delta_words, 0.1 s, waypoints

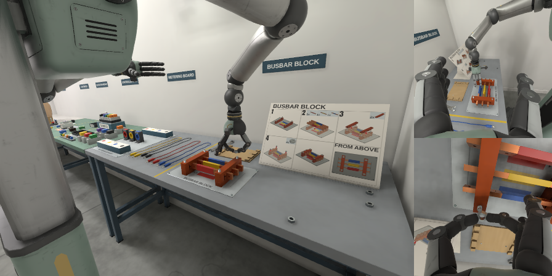R 103 300 750, 0 100 0, -92 0 38, 12, tips 0 -17 129, 23 80 145, 0 13 130, -23 78 145. L -247 -61 867, 86 15 -48, -50 14 -85, 126, tips 0 76 145, 23 -74 147, 0 -74 147, -23 -74 147. Base. Camera 387, -2 29 96, 100 7 0

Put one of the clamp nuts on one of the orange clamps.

R left 1 down 6 near 1 tipaway 0 close 12t500505498i500500500m500491495r500501500 L near 1 tipaway 0 B500499500
